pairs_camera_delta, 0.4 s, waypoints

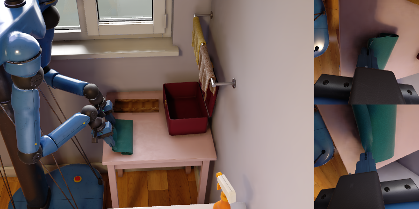R -222 192 1946, 39 68 62, 92 -33 -22, 2. L -233 89 2061, 39 68 62, 92 -33 -22, 3. Base. Camera 1468, 0 -75 -66

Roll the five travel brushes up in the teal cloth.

R: position x=-3 y=+5 z=+4 rotation rx=+0.0 ry=+0.3 rz=-0.3 grip=-1 | L: position x=-3 y=+5 z=+4 rotation rx=+0.0 ry=+0.4 rz=-0.4 grip=+2 | base forward=+0 left=+0 turn_left=+0.0
